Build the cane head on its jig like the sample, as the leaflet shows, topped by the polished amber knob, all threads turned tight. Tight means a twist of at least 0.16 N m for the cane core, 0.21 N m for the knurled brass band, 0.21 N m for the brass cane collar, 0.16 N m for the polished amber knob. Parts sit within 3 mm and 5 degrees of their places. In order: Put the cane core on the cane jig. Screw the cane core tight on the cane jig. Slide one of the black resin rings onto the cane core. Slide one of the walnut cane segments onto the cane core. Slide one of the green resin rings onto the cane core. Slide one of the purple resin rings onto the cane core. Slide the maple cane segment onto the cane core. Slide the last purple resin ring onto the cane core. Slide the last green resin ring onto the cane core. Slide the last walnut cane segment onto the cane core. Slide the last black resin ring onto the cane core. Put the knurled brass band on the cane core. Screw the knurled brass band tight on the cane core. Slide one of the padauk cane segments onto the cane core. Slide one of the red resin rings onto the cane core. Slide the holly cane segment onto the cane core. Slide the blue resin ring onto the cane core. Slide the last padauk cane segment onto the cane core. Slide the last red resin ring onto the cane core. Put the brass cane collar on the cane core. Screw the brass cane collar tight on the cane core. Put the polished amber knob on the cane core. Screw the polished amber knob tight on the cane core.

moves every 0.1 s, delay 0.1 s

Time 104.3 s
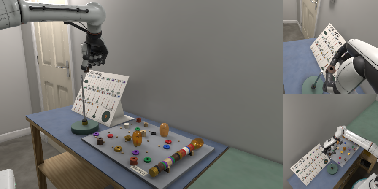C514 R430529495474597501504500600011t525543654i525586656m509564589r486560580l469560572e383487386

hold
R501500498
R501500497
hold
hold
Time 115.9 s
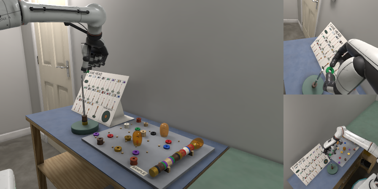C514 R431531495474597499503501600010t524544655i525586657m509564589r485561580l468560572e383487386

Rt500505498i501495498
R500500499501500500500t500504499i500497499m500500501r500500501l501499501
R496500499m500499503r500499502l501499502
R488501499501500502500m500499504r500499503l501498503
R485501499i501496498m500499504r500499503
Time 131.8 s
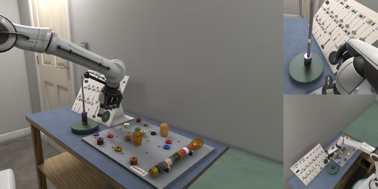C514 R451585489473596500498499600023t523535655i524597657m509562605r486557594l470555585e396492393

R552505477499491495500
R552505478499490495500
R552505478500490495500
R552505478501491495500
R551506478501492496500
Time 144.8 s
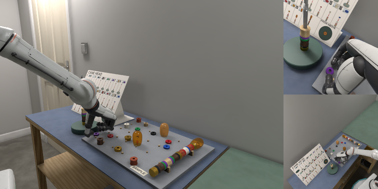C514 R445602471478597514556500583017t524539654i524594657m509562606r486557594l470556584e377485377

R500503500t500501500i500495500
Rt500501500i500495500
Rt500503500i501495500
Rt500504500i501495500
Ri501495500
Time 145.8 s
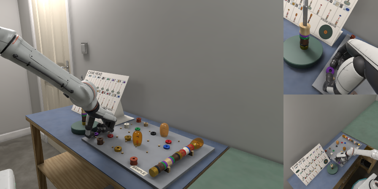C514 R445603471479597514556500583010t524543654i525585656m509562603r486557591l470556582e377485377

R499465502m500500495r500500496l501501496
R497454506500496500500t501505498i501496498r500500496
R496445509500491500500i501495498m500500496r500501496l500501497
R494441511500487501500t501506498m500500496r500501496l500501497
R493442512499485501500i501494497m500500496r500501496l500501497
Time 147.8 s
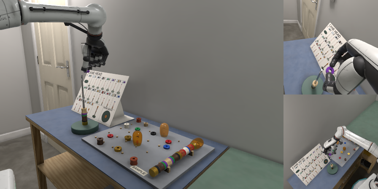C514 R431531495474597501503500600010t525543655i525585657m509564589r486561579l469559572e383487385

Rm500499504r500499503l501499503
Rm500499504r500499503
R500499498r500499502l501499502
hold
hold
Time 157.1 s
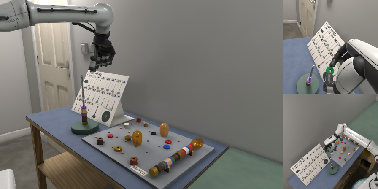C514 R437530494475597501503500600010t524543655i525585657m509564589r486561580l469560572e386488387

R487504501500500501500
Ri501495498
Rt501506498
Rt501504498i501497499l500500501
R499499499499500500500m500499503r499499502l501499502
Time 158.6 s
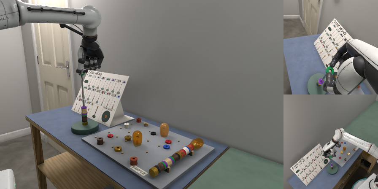C514 R425535495474596493503508600010t524543655i525585657m509563593r486559583l470558575e382487386

R500535499
R500544499
R500547499i501496498
R500549498t501505498m500500499l500501500
R500546498i501495498m500501497r499501498l500501498
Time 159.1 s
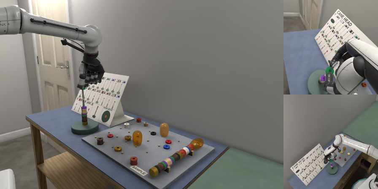C514 R425555495474596493503508600010t525543655i525585657m509563595r486559583l470557576e381487385

R500542498t501506498i501495498m500501496r499501497
R500529499t501507497i501494497l500501497
R500518499m500500498r500501498
R500508499m500500498r500501498
Ri501495498
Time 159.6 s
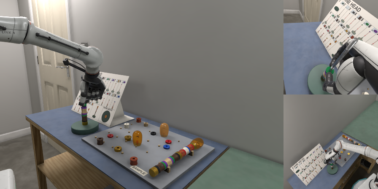C514 R425575495474596493503508600010t525543655i525585657m509564591r486560581l469559573e383487387

Rt500506498i500496499
hold
Rt500505498
Rt500502499i500499499
Rt500499500i500501500
Rt500498500
Rt500497500i500502500
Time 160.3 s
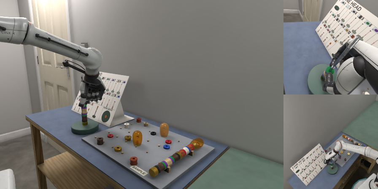C514 R425575495474596493504508600011t525542655i525586657m509564589r486561580l469559572e383487387

Rt500497500i500503500
Rt500495500i500508500m500499503r500499502l500499502
Rt499493501i499511500m500499508
Rt499496500m500497510r500497508l501497507
Rt499499500m500499510r500498506l501499504
Ri499501500m500500508l501498508
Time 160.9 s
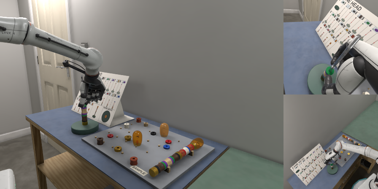C514 R425576495474596493504508600023t524535655i524597657m509562596r486559583l469558575e383487387

Rr500500503
Rm500501503r500500503l501499505
Rr500500503
R502499498r500500503l501500502
R514499496m500500501r500500503
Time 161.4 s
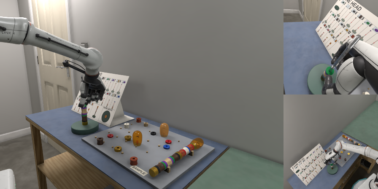C514 R425576495474596493504508600023t524535655i524598657m509562605r486558590l469555584e383487387

R527501491
R533505479r500499502
R532508465501500500500
R527512452503500500500
R522514444504501500500
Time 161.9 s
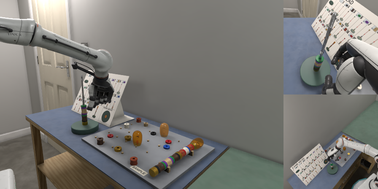C514 R439578487474596494504507600023t524535655i524598657m509562605r486557594l470555585e387488387

R520515441503501500500
R519516442502501500500
R517520449502500500500
R514524457
R509526473
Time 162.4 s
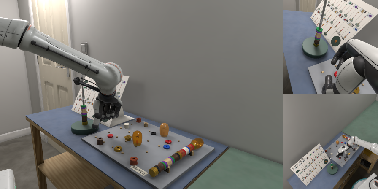C514 R451587457474597502505499600023t524536655i524598657m509562605r486557594l470555585e386487379

R504525487
R501516496
R499505499499500500500
hold
hold
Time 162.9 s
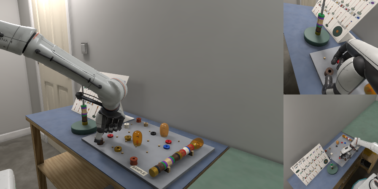C514 R454597450474596502505500600023t524536655i524598657m509562605r486557594l470555585e391488379

hold
hold
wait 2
R500500500
hold
R499499500
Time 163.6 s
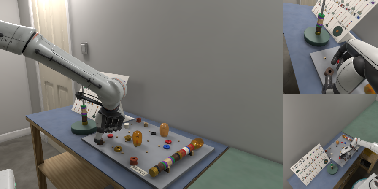C514 R454597450474597501505500600023t524536655i524598657m509562605r486557594l470555585e390488379

hold
R499502499t501505500i501495500
R500507499
R500510499i501495500
R500510499t500502500i500495500
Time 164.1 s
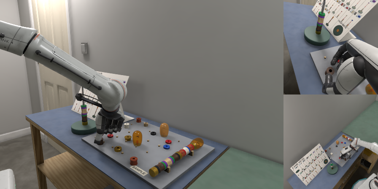C514 R454599450474597501505500600017t524540655i524594657m509562605r486557594l470555585e391488380

R500507500i500495500
Rt500502500i501495500
Rt500503500i501494500
R499499499t500499500i500499500
Rt500501499i500498499m500500499r500500499l500500499
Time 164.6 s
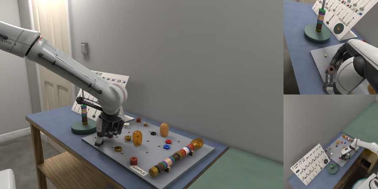C514 R454602450474597501505500600012t525542655i525588658m509562605r486557594l470555585e393488380

Rt500504498i500496497m500500496r500500496l501500496
Rt501506498i501495497m500499495
R500496499m500500495r500500496l501501496
R500491499t501506498i501494498m500500495r500500496l501501496
R499480501t500506498m500500496r500500496
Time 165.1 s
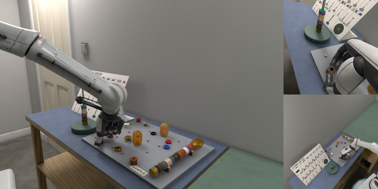C514 R454601450474597501505500600011t525542654i525587656m509562600r486557589l470556580e392488380

R498468504m500500496r500501496l501501497
R495457510m500500496r500501496l500501497
R490448519
R487444525m500500496r499501496l500501497
R486445528500499500500
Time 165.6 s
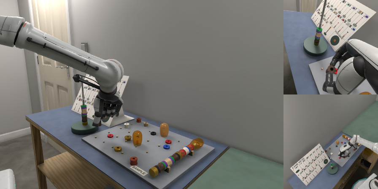C514 R451579456475597501505500600010t525543654i525587656m509562594r486557583l470557576e384486378

R486445529m500501497r499501497l500501497
R486446529m500502498r500502498l500501498
R486446529
R486446529
R486446529501499501500m500500499r499502499
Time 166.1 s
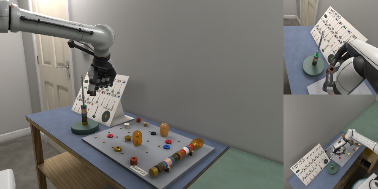C514 R443549472475597501504500600011t525543654i525587656m509564590r486559580l469559572e379485377

R486449528
R486459528
R485474530
R485489530
R487502526
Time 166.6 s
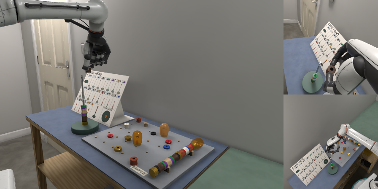C514 R434528488474597500503501600011t525543654i525587656m509564589r485561579l469559572e382486382

R491505517
R496503507501500500500
hold
hold
hold
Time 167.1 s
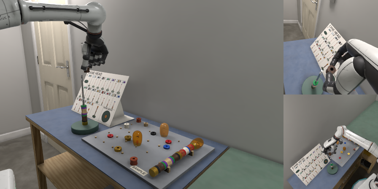C514 R431529495474597500503500600011t525543654i525587656m509564589r485561579l469559572e383487386

hold
hold
R501500498
hold
R500499498
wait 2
R491500499
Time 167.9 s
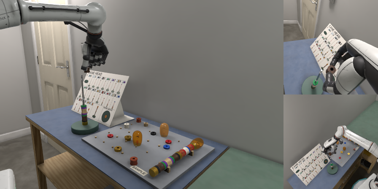C514 R431529494474597501503500600011t525543654i525587656m509564589r485561579l469559572e383487385

R482501499499500501500
R482502499
R489502499
R495503499
R498503499
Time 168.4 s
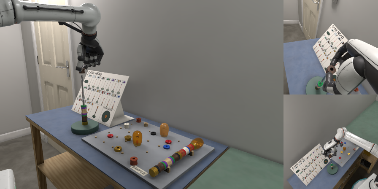C514 R425530494474596500503501600011t525543654i525587656m509564589r485561579l469559572e380486383

R500504499
R500507499
R500514499
R499521499
R500532499
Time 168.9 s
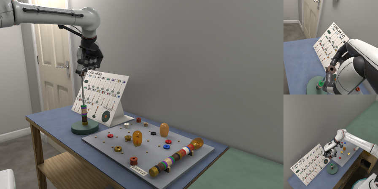C514 R424535495473596500503501600011t525543654i525587656m509564589r485561579l469559572e379486382

R500542499
R500547498
R500547498
R500543499
R500538499
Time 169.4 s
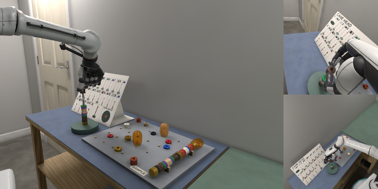C514 R424558495473596499503501600011t525543654i525587656m509564589r485561579l469559572e380486383

R499528498
R499518498
R500507499
hold
hold
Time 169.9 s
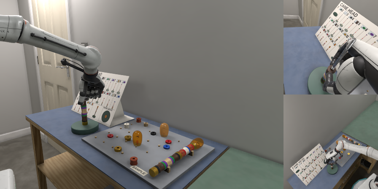C514 R424572495473596500503501600011t525543654i525587656m509564589r485561579l469559572e381487384

hold
Rt500503499i500497499
Rt500500499i500499500
Rt500499500i500501500
Rt500499500i500502500
Rt500498500i500503500
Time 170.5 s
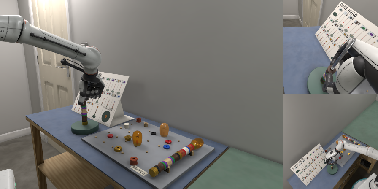C514 R424572495474596500504501600013t524541654i525588657m509564589r485561579l469559572e381487384

Rt500497500i500503500
Rt499493500i499508499m500499506r500498505l501498504
Rt500496501i499507500m500499508l500498504
Rm500499508r500498510l501497508
Rm499500509r500499507l500499505
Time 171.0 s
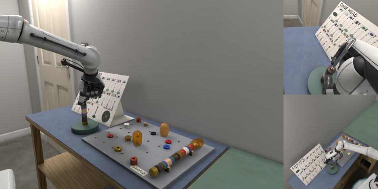C514 R424572495473596500504501600023t524536655i524596656m509563595r486559584l469557576e381487384

Rm499500508l501500505
Rm500500506r500500503l501500502
R507500498r500500503l501500502
R520500497m500500501r500500503l500500502
R534501495500505500500m500500501l500500502
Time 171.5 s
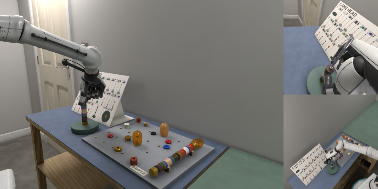C514 R427572494474596500503501600023t524536655i524597657m509562604r486558592l470556582e381487384

R546504491500514500500t499500500r500499502
R546506488501523500500l501499501
R541508487500531499500
R533507488500534499500
R527506489500533498500
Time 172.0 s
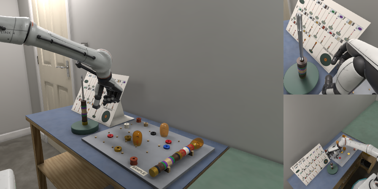C514 R450575491474596510541502591023t524536655i524597657m509562605r486557594l470555584e385487385

R523505490500531497500
R519504493500527498500
R515503494499523498500
R514502495499521498500
R513501495500520498500
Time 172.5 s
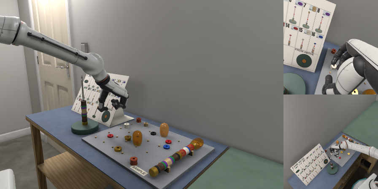C514 R462578488483596521581502558023t524536655i524597657m509562605r486557594l470555584e380486380

R512502495499520498500
R512503495499521498500
R513503495499521499500
R514503495499523499500
R516503495499526499500
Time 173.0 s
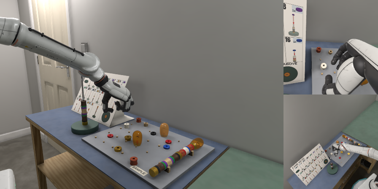C514 R470580485492596526597502523023t524536655i524597657m509562605r486557594l470555584e379486381

R518503494499529498500
R520504494499532498500
R522504494499535499500
R523505494499536499500
R522505494499535499500
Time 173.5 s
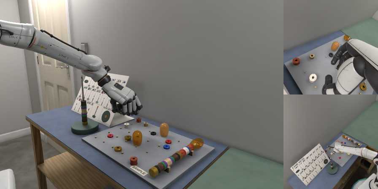C514 R482582482508596525593501464023t524536655i524597657m509562605r486557594l470555584e385489392

R523506493499536499500
R525506493499536499500
R527506493499536499500
R527507493499535500500
R525507493499531500500
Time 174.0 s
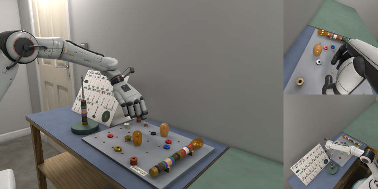C514 R497585479523596514550501413023t524536655i524597657m509562605r486557594l470555584e400501412

R525507494499527500500
R524508494500524500500
R521511494500520500500
R519515494500515499500
R515520496500510499500
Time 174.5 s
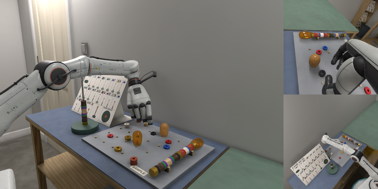C514 R510590475526597502505500400023t524536655i524597657m509562605r486557594l470555584e418525428

R510523497500505500500
R505523498
R502513499
R500502499
hold
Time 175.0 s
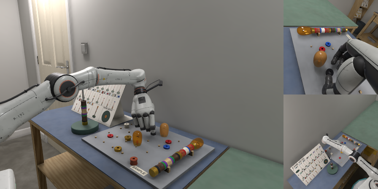C514 R514601474526597500499500400023t524536655i524597657m509562605r486557594l470555584e424537431

hold
hold
R500500499t500501500i500499500
R499504499t501505500i501495500
R498508500
R498508500i500495500
